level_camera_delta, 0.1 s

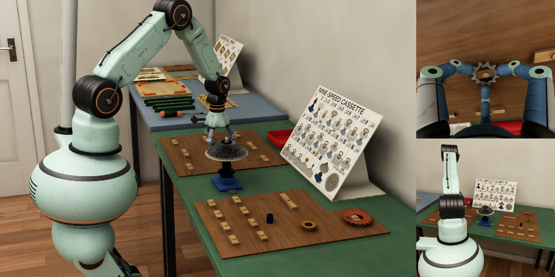R 27 706 1893, -1 100 0, 45 0 90, 44, tips 0 -32 133, 26 15 133, -25 14 132. Base. Camera 718, 0 33 94, 100 1 0

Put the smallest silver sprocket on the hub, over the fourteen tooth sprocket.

R500496500500500500485t500506498i491495496m508496496
